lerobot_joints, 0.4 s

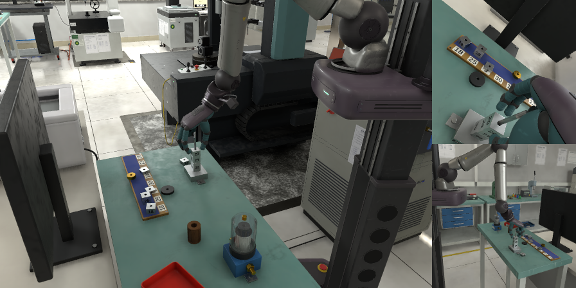R joints 6 62 -15 112 129 41 -157, 491 -62 954, 0 1 -100, 94 35 0, 34, tips 15 22 124, 24 71 125, 7 71 125, -10 41 64, -22 40 57. Torso joints 920. Base. Camera 455 854 1455, -3 -88 -47, -100 3 1
{"j1.pos": 5.7, "j2.pos": 62.0, "j3.pos": -15.1, "j4.pos": 112.4, "j5.pos": 129.4, "j6.pos": 41.4, "j7.pos": -157.1, "grip.pos": 35, "thumb_x.pos": 15.0, "thumb_y.pos": 22.3, "thumb_z.pos": 124.2, "index_x.pos": 23.8, "index_y.pos": 71.1, "index_z.pos": 125.3, "middle_x.pos": 6.6, "middle_y.pos": 71.3, "middle_z.pos": 125.3, "ring_x.pos": -10.2, "ring_y.pos": 40.9, "ring_z.pos": 63.9, "little_x.pos": -22.2, "little_y.pos": 40.3, "little_z.pos": 57.5, "t1.pos": 919.8, "forward.pos": 0.0, "left.pos": 0.0, "turn_left.pos": 0.0}

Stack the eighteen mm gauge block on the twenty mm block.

{"j1.pos": -7.1, "j2.pos": 55.4, "j3.pos": -15.4, "j4.pos": 112.6, "j5.pos": 138.9, "j6.pos": 31.7, "j7.pos": -148.7, "grip.pos": 36, "thumb_x.pos": 15.1, "thumb_y.pos": 22.6, "thumb_z.pos": 124.2, "index_x.pos": 23.8, "index_y.pos": 70.8, "index_z.pos": 125.3, "middle_x.pos": 6.6, "middle_y.pos": 71.1, "middle_z.pos": 125.3, "ring_x.pos": -10.2, "ring_y.pos": 40.7, "ring_z.pos": 65.7, "little_x.pos": -21.1, "little_y.pos": 39.9, "little_z.pos": 58.9, "t1.pos": 919.1, "forward.pos": -0.2, "left.pos": 0.1, "turn_left.pos": 0.0}
